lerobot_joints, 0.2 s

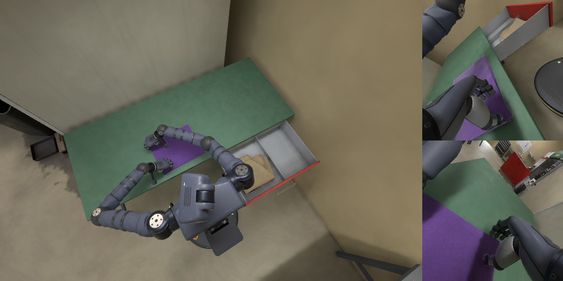R joints 61 -3 -62 49 73 -59 -51, 608 125 865, 12 2 -99, 5 100 2, 47, tips 15 16 124, 21 78 125, 4 78 125, -13 79 122, -28 81 110. L joints 67 54 -93 114 92 -43 -37, 407 116 865, 0 -2 -100, -4 100 -2, 47, tips 15 -16 124, 21 -77 125, 4 -78 125, -12 -78 122, -28 -81 110. Torso joints 720. Base. Camera -20 26 2183, 33 -20 -92, -50 -87 1
{"right_j1.pos": 60.9, "right_j2.pos": -3.0, "right_j3.pos": -62.0, "right_j4.pos": 49.3, "right_j5.pos": 73.3, "right_j6.pos": -59.0, "right_j7.pos": -51.1, "right_grip.pos": 49, "right_thumb_x.pos": 14.7, "right_thumb_y.pos": 15.7, "right_thumb_z.pos": 124.5, "right_index_x.pos": 21.1, "right_index_y.pos": 78.0, "right_index_z.pos": 125.3, "right_middle_x.pos": 3.6, "right_middle_y.pos": 78.3, "right_middle_z.pos": 125.4, "right_ring_x.pos": -12.7, "right_ring_y.pos": 78.7, "right_ring_z.pos": 121.7, "right_little_x.pos": -27.8, "right_little_y.pos": 80.6, "right_little_z.pos": 109.7, "left_j1.pos": 67.2, "left_j2.pos": 54.3, "left_j3.pos": -92.7, "left_j4.pos": 113.8, "left_j5.pos": 91.5, "left_j6.pos": -43.4, "left_j7.pos": -37.4, "left_grip.pos": 49, "left_thumb_x.pos": 14.9, "left_thumb_y.pos": -15.5, "left_thumb_z.pos": 124.3, "left_index_x.pos": 21.1, "left_index_y.pos": -77.4, "left_index_z.pos": 125.3, "left_middle_x.pos": 4.0, "left_middle_y.pos": -78.3, "left_middle_z.pos": 125.1, "left_ring_x.pos": -12.4, "left_ring_y.pos": -78.4, "left_ring_z.pos": 121.5, "left_little_x.pos": -27.9, "left_little_y.pos": -80.6, "left_little_z.pos": 109.6, "t1.pos": 719.7, "forward.pos": 0.0, "left.pos": 0.0, "turn_left.pos": 0.0}

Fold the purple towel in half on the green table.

{"right_j1.pos": 60.8, "right_j2.pos": -2.9, "right_j3.pos": -61.9, "right_j4.pos": 49.3, "right_j5.pos": 73.3, "right_j6.pos": -59.0, "right_j7.pos": -51.1, "right_grip.pos": 50, "right_thumb_x.pos": 14.9, "right_thumb_y.pos": 15.4, "right_thumb_z.pos": 124.5, "right_index_x.pos": 21.1, "right_index_y.pos": 77.5, "right_index_z.pos": 125.3, "right_middle_x.pos": 3.7, "right_middle_y.pos": 77.7, "right_middle_z.pos": 125.3, "right_ring_x.pos": -12.7, "right_ring_y.pos": 78.1, "right_ring_z.pos": 121.7, "right_little_x.pos": -27.8, "right_little_y.pos": 80.8, "right_little_z.pos": 109.6, "left_j1.pos": 67.1, "left_j2.pos": 54.4, "left_j3.pos": -92.7, "left_j4.pos": 113.8, "left_j5.pos": 91.5, "left_j6.pos": -43.3, "left_j7.pos": -37.4, "left_grip.pos": 49, "left_thumb_x.pos": 15.0, "left_thumb_y.pos": -15.5, "left_thumb_z.pos": 124.3, "left_index_x.pos": 21.1, "left_index_y.pos": -77.6, "left_index_z.pos": 125.3, "left_middle_x.pos": 4.0, "left_middle_y.pos": -77.6, "left_middle_z.pos": 125.0, "left_ring_x.pos": -12.3, "left_ring_y.pos": -77.8, "left_ring_z.pos": 121.6, "left_little_x.pos": -27.9, "left_little_y.pos": -79.9, "left_little_z.pos": 109.5, "t1.pos": 719.8, "forward.pos": 0.0, "left.pos": 0.0, "turn_left.pos": 0.0}
